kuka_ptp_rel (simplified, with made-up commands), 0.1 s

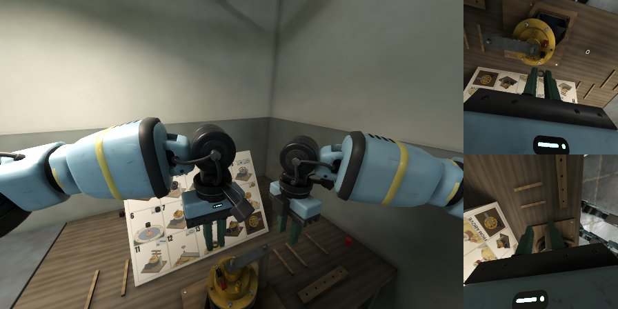R joints 135 30 -95 92 -77 92 125, 538 -139 141, 0 0 -100, -90 -43 0, 30. L joints 136 17 -89 93 -74 95 -80, 484 35 174, 0 1 -100, -40 92 1, 15. Torso joints 373. Base. Camera 220 0 466, 94 0 -34, 0 -100 0

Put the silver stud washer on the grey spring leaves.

L: PTP_REL {A1 0.03, A2 -1.81, A3 0.16, A4 -0.07, A5 0.14, A6 -0.34, A7 1.72}
L: GRIP(8.6)
